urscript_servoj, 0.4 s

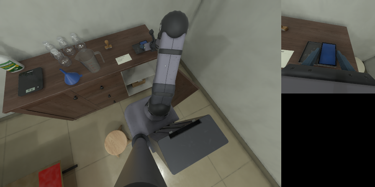R joints 30 36 111 -59 -27 36, 620 -202 822, 79 -1 -61, 0 -100 1, 75. Torso joints 687. Camera -8 125 1431, 34 -15 -93, -41 -91 0
servoj([0.5281, 0.6234, 1.9321, -1.0373, -0.4736, 0.6369])
rq_move(106)
set_torso([0.687])

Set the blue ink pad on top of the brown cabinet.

servoj([0.5268, 0.6457, 1.9368, -0.9723, -0.4852, 0.5652])
rq_move(126)
